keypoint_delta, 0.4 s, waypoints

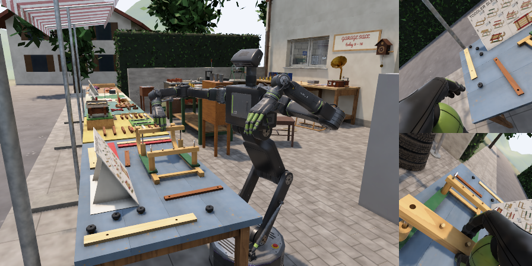R -233 399 1637, -1 100 -3, 37 -2 -93, 26, tips 15 26 124, 23 67 125, 6 67 125, -10 43 56, -22 41 51. L 244 281 1129, 0 100 0, 85 0 52, 96, tips 15 12 123, 21 -106 124, 4 -106 125, -13 -107 122, -28 -104 102. Base. Camera 592, 0 25 97, 100 0 0

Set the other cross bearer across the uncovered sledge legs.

R500506499505499487494499515t503528491i498487496m499486494r500499500l501499500 L500500500 B500500500
